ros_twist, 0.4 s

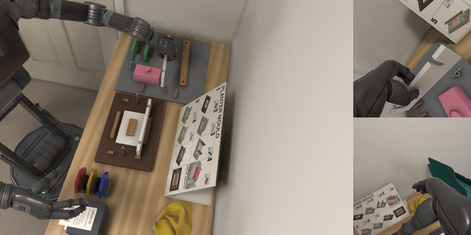R 534 -195 385, 30 82 -48, 94 -33 3, 96, tips 15 -12 123, 21 106 124, 4 106 125, -13 107 122, -28 104 102. L 458 489 173, -11 33 -94, -95 -31 0, 8, tips 16 -36 124, 23 -59 125, 6 -58 126, -10 -43 55, -22 -42 51. Base. Camera 807 -282 1151, -15 47 -87, 88 46 10

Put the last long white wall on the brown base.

right_twist: {linear: {x: 0.001, y: -0.001, z: 0.000}, angular: {x: 0.00, y: 0.00, z: 0.00}}
right_gripper: {position: 0.096}
right_thumb: {thumb_x: 0.000, thumb_y: 0.000, thumb_z: 0.000}
right_index: {index_x: 0.000, index_y: 0.000, index_z: 0.000}
right_middle: {middle_x: 0.000, middle_y: 0.000, middle_z: 0.000}
right_ring: {ring_x: 0.000, ring_y: 0.000, ring_z: 0.000}
right_little: {little_x: 0.000, little_y: 0.000, little_z: 0.000}
left_twist: {linear: {x: 0.009, y: -0.227, z: 0.055}, angular: {x: 0.01, y: 0.00, z: 0.02}}
left_gripper: {position: 0.000}
left_thumb: {thumb_x: 0.000, thumb_y: 0.000, thumb_z: 0.000}
left_index: {index_x: 0.000, index_y: 0.000, index_z: 0.000}
left_middle: {middle_x: 0.000, middle_y: 0.000, middle_z: 0.000}
left_ring: {ring_x: 0.000, ring_y: 0.000, ring_z: 0.000}
left_little: {little_x: 0.000, little_y: 0.000, little_z: 0.000}
cmd_vel: {linear: {x: 0.000, y: 0.000}, angular: {z: 0.000}}
